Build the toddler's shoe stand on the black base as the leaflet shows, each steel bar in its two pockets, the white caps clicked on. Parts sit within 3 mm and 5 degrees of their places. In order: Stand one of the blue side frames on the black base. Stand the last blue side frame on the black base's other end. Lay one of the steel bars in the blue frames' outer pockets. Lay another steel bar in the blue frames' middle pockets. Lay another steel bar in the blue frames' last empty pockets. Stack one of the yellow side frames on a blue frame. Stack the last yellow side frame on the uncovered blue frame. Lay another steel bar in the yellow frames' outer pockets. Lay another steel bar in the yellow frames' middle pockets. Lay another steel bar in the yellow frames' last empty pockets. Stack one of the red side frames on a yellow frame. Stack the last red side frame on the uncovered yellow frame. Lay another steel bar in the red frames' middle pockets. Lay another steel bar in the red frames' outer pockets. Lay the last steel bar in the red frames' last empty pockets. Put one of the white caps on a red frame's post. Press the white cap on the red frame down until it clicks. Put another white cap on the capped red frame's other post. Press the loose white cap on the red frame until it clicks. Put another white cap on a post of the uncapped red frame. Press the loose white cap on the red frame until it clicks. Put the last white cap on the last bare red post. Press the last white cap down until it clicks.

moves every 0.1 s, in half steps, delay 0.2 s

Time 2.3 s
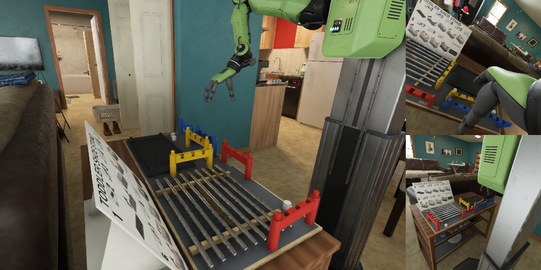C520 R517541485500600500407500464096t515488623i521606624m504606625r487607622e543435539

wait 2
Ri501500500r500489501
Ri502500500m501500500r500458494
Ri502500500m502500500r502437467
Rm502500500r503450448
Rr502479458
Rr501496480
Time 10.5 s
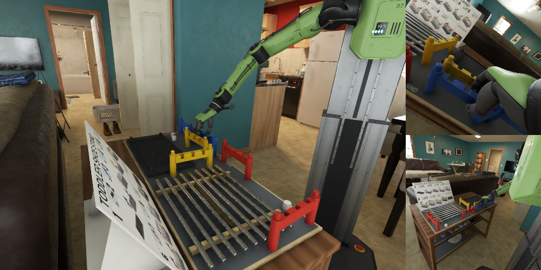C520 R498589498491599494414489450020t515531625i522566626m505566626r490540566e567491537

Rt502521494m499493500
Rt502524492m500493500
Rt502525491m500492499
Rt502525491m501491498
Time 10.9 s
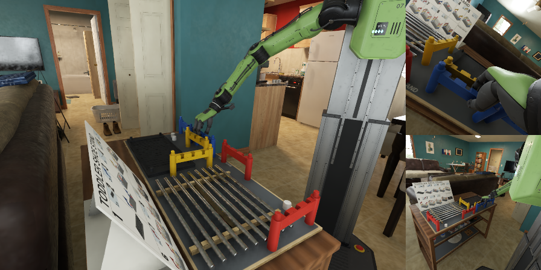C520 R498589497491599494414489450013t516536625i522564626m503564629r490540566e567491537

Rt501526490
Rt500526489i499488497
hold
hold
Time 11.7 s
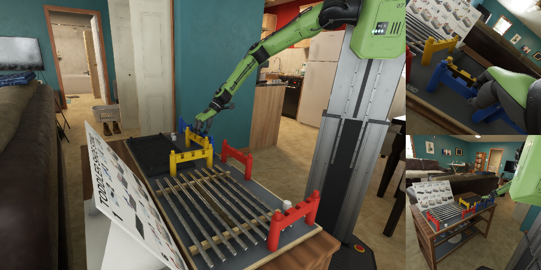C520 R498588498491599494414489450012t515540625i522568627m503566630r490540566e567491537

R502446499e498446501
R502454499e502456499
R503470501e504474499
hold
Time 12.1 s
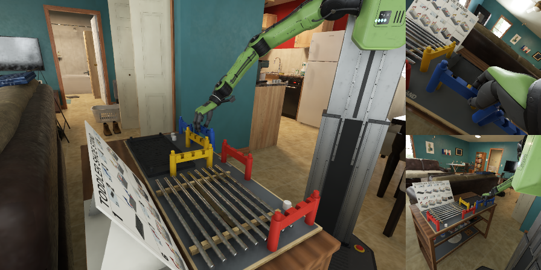C520 R498578497491599494414489450012t515540625i521568627m503566630r490540566e567480537

hold
hold
hold
R499498498
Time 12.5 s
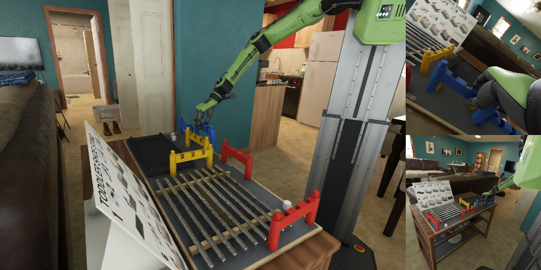C520 R498577498491599494414489450012t515540625i521568627m503566630r490540566e568479537

R500498500500498500500
R500494506500492500500
R500488513499484498500
R503482518497474499500
R504478522497468499500
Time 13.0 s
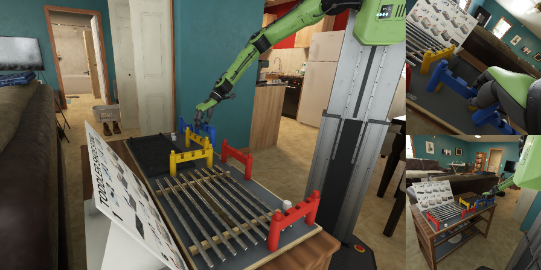C520 R498576498491599494416489447012t515540625i521568627m503566630r490540566e567477537

R505474526497464499500
R509470529497462499500
R509468531496462500500
R511468534494462502500
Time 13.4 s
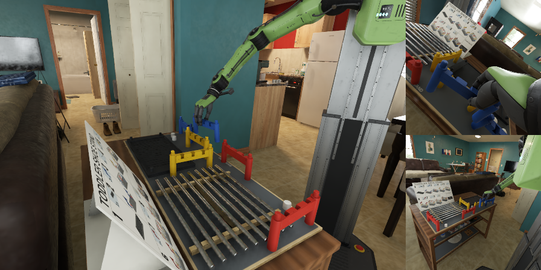C520 R499571503494599490430489430012t515540625i521568627m503566630r490540566e564472537

R509466541493464505500
R511462547492464507500
R511462547492468507500
R511464541493472509500
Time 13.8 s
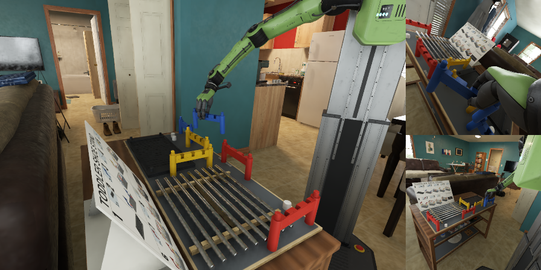C520 R501565510495599485451485414012t515540625i521568627m503566630r490540566e563470537

R510470533494478507500
R508480521498486505500
R503490509
R503496501500498500500
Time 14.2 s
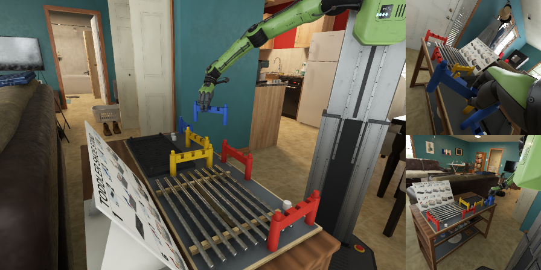C520 R503559517493598480468478408012t515540625i521568627m503566630r490540566e563471537

R502498499
hold
B500500501
B500500505
B500500512
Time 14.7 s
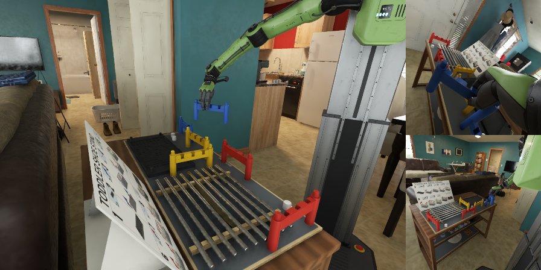C520 R503557519493598479470478407012t515540625i521568627m503566630r490540566e563470537

B500500521
B500500528
R500498496 B500500535
B500500542
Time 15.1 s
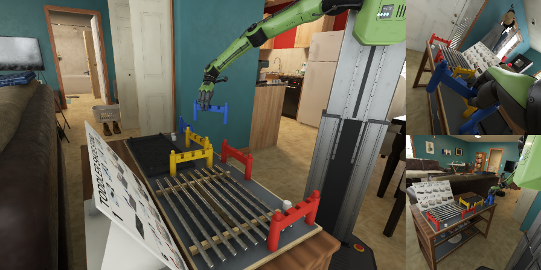C520 R502557512494598479474478406012t515540625i521568627m503566630r490540566e560470532

B500500549
B500500554
R501500497 B500500560
B500500566
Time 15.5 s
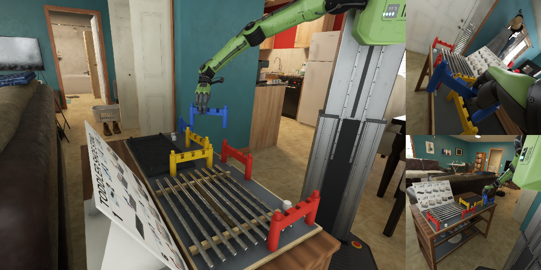C520 R498557491497598478486478403012t515540625i521568627m503566630r490540566e553470518

R501498497 B500500571
B500500575
B500500579
B500500582
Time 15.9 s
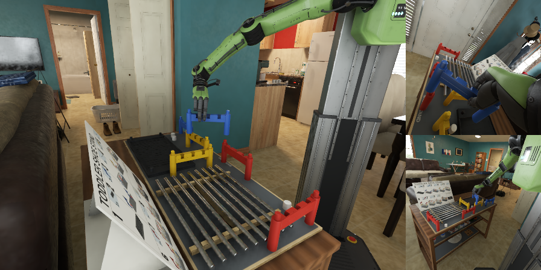C520 R498557459501598478504478403012t515540625i521568627m503566630r490540566e547470495

B500500585
B500500587
B500500589
R502498499 B500500590
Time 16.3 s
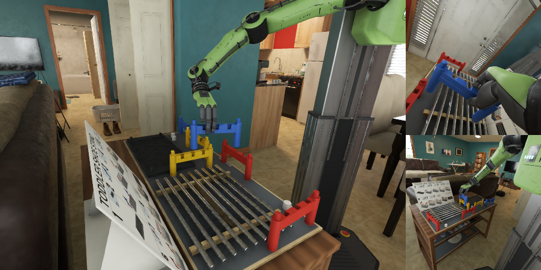C520 R506557420506598479527478406012t515540625i521568627m503566630r490540566e546470466

B500500591
B500500590
B500500589
B500500587
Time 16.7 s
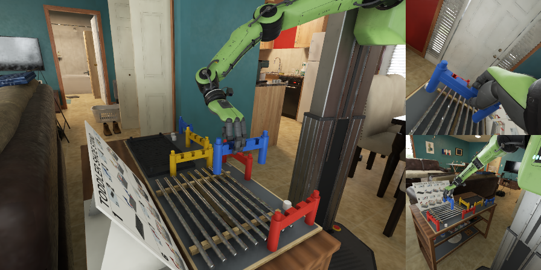C520 R525557382511598481550478416012t515540625i521568627m503566630r490540566e552470436

B500500585
B500500581
B500500578
B500500574
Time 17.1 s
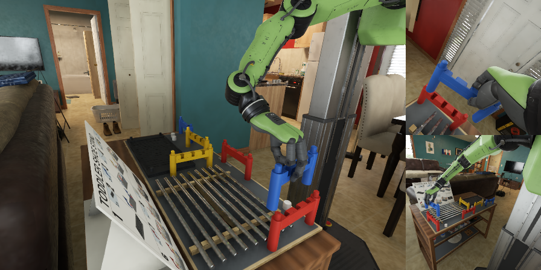C520 R549557354515598484567478429012t515540625i521568627m503566630r490540566e561470415

B500500569
B500500564
R499500503 B500500558
B500500552
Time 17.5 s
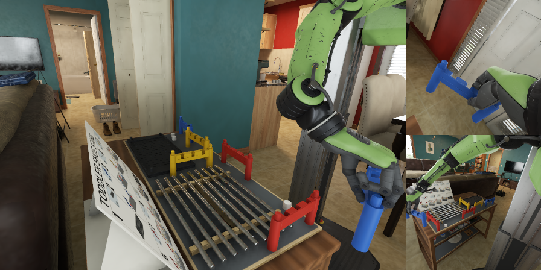C520 R580557330518598488582478446012t515540625i521568627m503566630r490540566e580470391

B500500546
B500500539
R498498501 B500500532
B500500524
